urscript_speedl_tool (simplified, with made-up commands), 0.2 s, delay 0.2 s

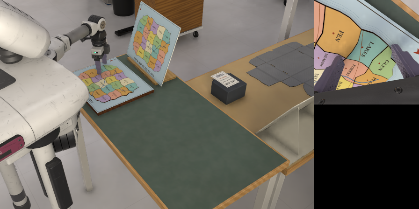R -271 935 1474, 0 100 -1, 16 1 99, 81. Base. Camera 973, 0 62 78, 100 1 0

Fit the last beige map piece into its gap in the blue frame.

speedl(in_tool([-0.003, 0.000, -0.135, 0.00, 0.00, 0.00]), a=5)
rq_move(50)
set_base([0.000, 0.000, 0.00])
